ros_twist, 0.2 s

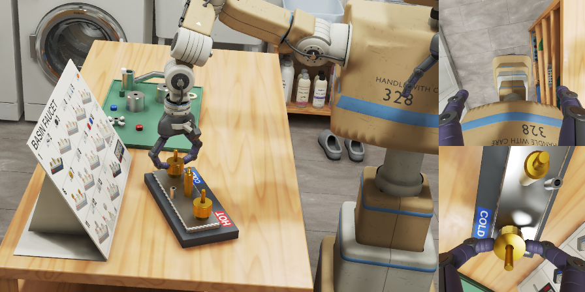R 287 -574 924, 0 0 -100, 67 -75 0, 36, tips 0 -29 130, 0 23 130. L 284 -8 1186, 0 0 -100, 0 -100 0, 126, tips 0 75 146, 0 -74 147. Base. Camera 1752 -336 1810, -87 -8 -48, -13 99 8

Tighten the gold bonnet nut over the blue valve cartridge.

right_twist: {linear: {x: 0.000, y: 0.000, z: 0.000}, angular: {x: 0.00, y: 0.01, z: 0.07}}
right_gripper: {position: 0.022}
right_thumb: {thumb_x: 0.000, thumb_y: -0.028, thumb_z: 0.010}
right_index: {index_x: 0.000, index_y: 0.048, index_z: 0.018}
left_twist: {linear: {x: 0.000, y: 0.000, z: 0.000}, angular: {x: 0.00, y: 0.00, z: 0.00}}
left_gripper: {position: 0.126}
left_thumb: {thumb_x: 0.000, thumb_y: 0.000, thumb_z: 0.000}
left_index: {index_x: 0.000, index_y: 0.000, index_z: 0.000}
cmd_vel: {linear: {x: 0.000, y: 0.000}, angular: {z: 0.00}}
